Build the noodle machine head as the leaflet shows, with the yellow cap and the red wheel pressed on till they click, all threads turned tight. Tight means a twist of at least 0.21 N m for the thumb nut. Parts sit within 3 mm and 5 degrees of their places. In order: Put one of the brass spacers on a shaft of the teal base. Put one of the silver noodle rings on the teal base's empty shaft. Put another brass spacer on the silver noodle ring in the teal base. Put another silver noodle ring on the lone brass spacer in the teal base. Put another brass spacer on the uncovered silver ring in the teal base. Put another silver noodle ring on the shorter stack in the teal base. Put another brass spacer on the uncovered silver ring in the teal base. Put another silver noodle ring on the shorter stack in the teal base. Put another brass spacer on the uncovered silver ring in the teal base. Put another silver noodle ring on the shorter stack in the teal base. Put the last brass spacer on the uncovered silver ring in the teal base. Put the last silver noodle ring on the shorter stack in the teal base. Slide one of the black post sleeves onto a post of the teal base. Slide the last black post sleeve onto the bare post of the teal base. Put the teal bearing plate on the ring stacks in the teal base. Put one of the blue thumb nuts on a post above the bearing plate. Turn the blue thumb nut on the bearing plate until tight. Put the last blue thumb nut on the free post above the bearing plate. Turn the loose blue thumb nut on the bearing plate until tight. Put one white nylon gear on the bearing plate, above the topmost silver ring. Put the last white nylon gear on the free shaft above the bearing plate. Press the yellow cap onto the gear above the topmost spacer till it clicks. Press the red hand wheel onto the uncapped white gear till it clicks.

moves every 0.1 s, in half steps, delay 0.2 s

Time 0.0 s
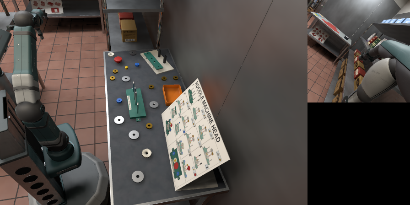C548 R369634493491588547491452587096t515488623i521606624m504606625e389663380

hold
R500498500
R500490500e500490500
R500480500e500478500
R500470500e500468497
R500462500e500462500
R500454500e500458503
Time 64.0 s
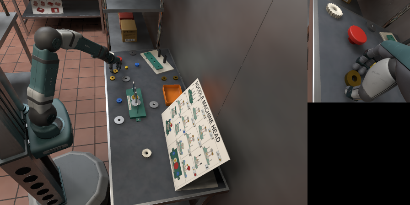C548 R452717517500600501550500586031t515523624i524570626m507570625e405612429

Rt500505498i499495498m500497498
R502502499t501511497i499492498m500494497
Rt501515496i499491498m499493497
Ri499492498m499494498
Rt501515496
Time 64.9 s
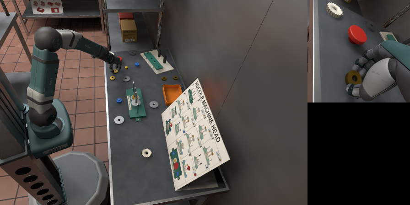C548 R452718517500600500550500586026t515526624i524566625m506567624e405612429

R510430481500502500500
R520430465500506500500
R531442441500512500500
R541456419500518500500
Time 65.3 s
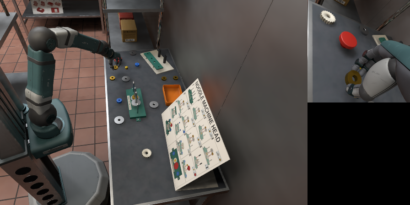C548 R453706515500600500551500586026t515526624i524566625m506567624e403610424

R548462409498520501500
R549464407498522501500
R552466407500522500500
R552466405499522498500
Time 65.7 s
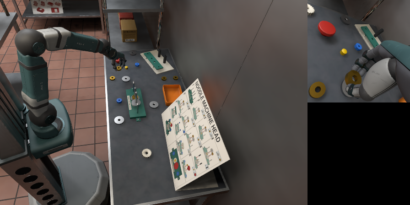C548 R462696498500600500562500578026t515526624i524566625m506567624e398606411

R552466405497522500500
R552468405498524501500
R554468403500526500500
R553466402499526498500
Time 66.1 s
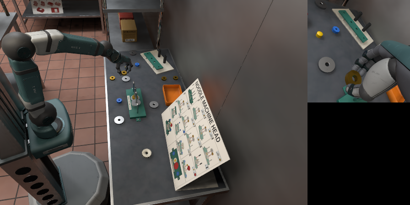C548 R472689478500600500575500566026t515526624i524566625m506567624e392604402

R553464402497526500500
R552466405497526500500
R551468409499524498500
R544474417499522498500
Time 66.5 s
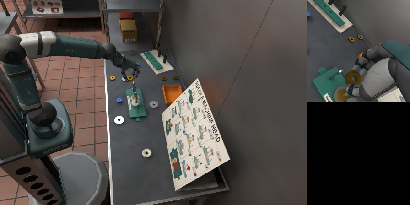C548 R483681458500600501586500550026t515526624i524566625m506567625e387604397

R531496439499516498500
R521522460497508500500
R511542480497504500500
R505548490
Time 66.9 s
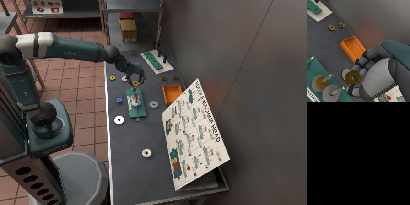C548 R490679444500600501592500538026t515526624i524566625m506567625e386604396

R502532496
R500510497500500500500
hold
hold
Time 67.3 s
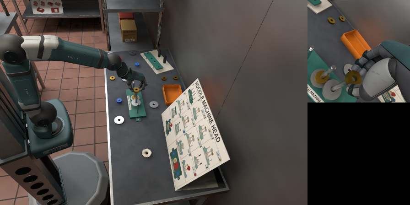C548 R491686443500600500593500537026t515526624i524566625m506567625e388604397

R500506500
R498512501
R498516501
R498518501
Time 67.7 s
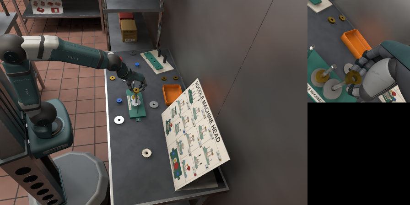C548 R491687442500600500593500537026t515526624i524566625m506567625e388604397

R500530500i498491498m501494499
R500546500
R500560500
R500566500
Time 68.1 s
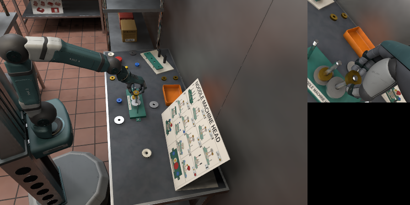C548 R491693442500600500593500537026t515526624i524567625m506567625e390604398

R500558500
R500546500
R499524498
hold
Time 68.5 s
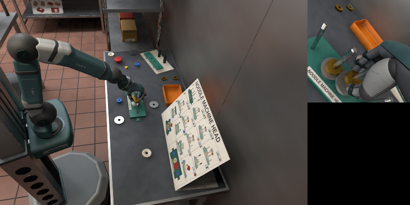C548 R491706443500600500593500537026t515526624i524567626m507567625e397605401

hold
hold
R500500500t501511498i499493498m500495498
Rt500504499i500498499m500498499
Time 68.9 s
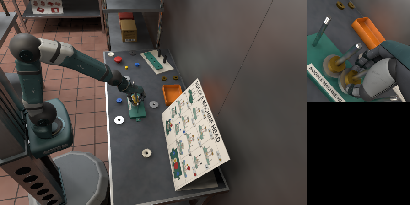C548 R491708442500600500593500537026t515526624i524567626m507567625e398605401

Rt500499500i500501500m500501500
Rt500497500i500503500m500503500
Rt500495500i500505500m500505500
Rt500494500i500507500m500507500
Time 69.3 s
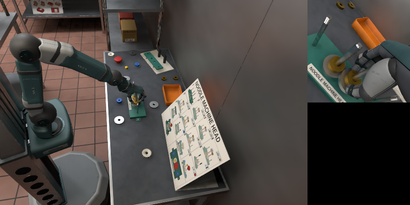C548 R491708442500600500593500537029t515524624i524568626m507568625e398605401

Rt500497500i500505500m500504500
Ri500502500
R500496500
R500474500
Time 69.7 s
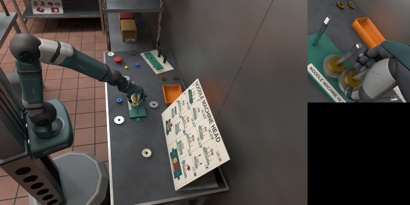C548 R491708442500600500593500537041t515519624i524575626m507574625e398605401

R500448500
R500422500
R500408500t500494501i500506500m499506500
R497416505500498500500t500488501i500512500m499512500
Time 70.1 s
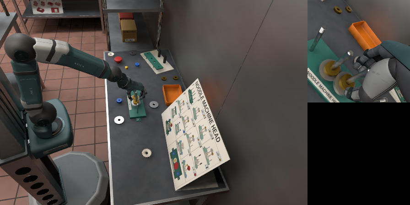C548 R491700442500600500593500537040t515519624i524574626m507574625e395604400

R496436514500496500500
R491468532500492500500
R483498551500486500500
R475518572500482500500
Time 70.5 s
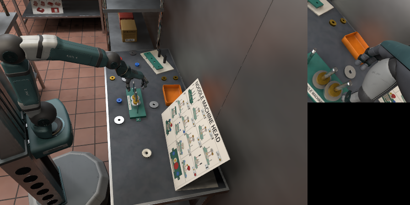C548 R490684445500600500592500539062t515509625i524585626m506585625e388604397

R471530586500478500500
R469536593500478500500
R467538597501478502500
R466538598501478502500
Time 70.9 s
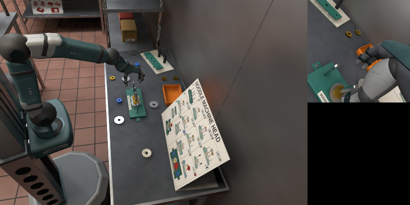C548 R485688460500600499585500552064t515507625i524586626m506586625e390604399

R466538598500478500500
R465538597500478500500
R463538595503480500500
R467542587503484500500
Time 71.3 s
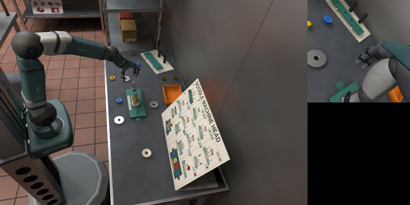C548 R478697480500600499575501566064t515507625i524586626m506586625e398605406

R473546573503486500500
R479550550502490499500
R487548525
R494530511
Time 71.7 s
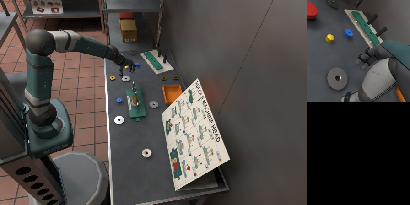C548 R472706497500600499567500574064t515507625i524586626m506586625e404608416

hold
R498500501500500500500
hold
R500502500
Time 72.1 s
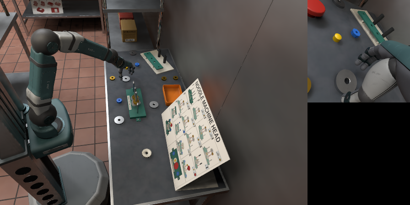C548 R471711499500600500566500575064t515507625i524586626m506586625e407610420

R498512501
R498524501
R498530501
R498528501
R500516500
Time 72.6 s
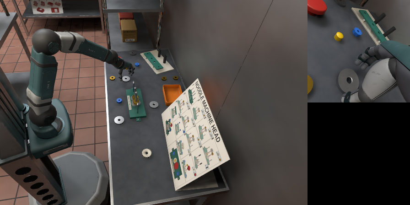C548 R471714499500600500566500575064t515507625i524586626m506586625e408610421

hold
hold
R500502500t500503500i500495500m500494500
Rt500509500i500489500m500488500
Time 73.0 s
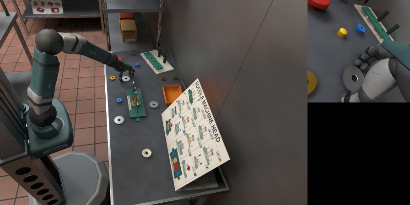C548 R471717499500600500566500575064t515507625i524586626m506586625e409611422

Ri500488500m500488500
Rt500509500i500495500m500495500
Rt500509500i500495500m500501500
Rt501503499i499497499m500498499
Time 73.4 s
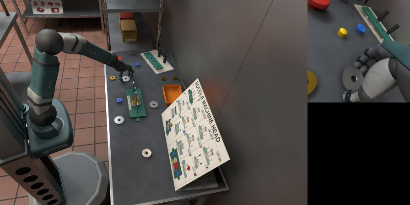C548 R471717499500600500566500575048t515512625i524576626m506576625e409611422

Rt501509499i499494499m500494499
Rt502514498i499492498m500492498
hold
Rt502517497i499490498m500492498
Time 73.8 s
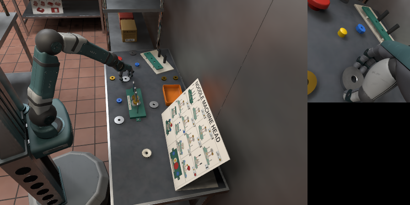C548 R471718499500600500566500575046t514513625i524575625m506574625e409611422

Ri499491499
hold
hold
R500472500
R502442496
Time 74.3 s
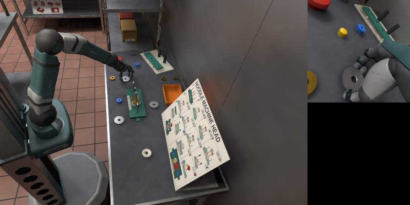C548 R471718499500600500566500575045t515514624i524573625m506573625e409611422

R510420478500504500500
R517416456500510500500
R526424435500514500500
R533436419500518500500
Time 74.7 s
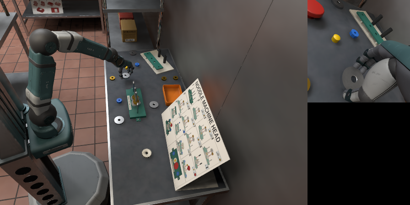C548 R472707497500600500567500575045t515514624i524574625m506574625e405609417

R536444411498520501500
R538446406498522501500
R540450402500522500500
R541458401499522498500t500517498
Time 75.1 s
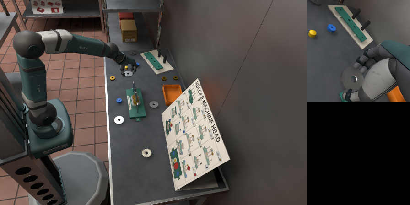C548 R478692481500600500576500565045t515514624i524574625m506574625e397605406

R540474405497522500500
R536494416498520501500
R524516442500514500500
R514528467499508498500
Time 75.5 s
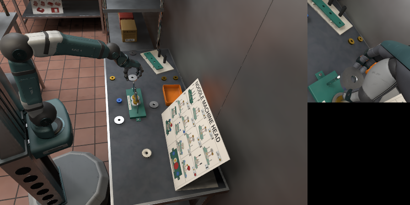C548 R486684462500600500586500552045t515514624i524574625m506574625e391604400

R508520485
R505508493
hold
hold
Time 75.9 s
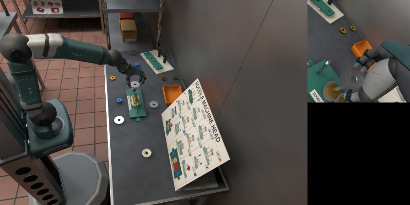C548 R489688454500600500589500546045t514514624i524574625m506574625e392604399

R500508497
R500516497
R499522498
R499528498
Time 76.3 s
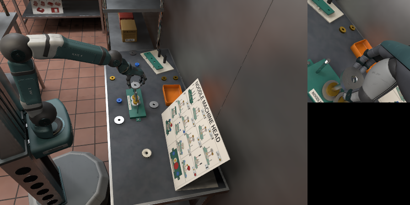C548 R489689453500600500589500546045t514514624i524574625m506574625e392604399

R500550500
R500570500
R500570500
R500556500
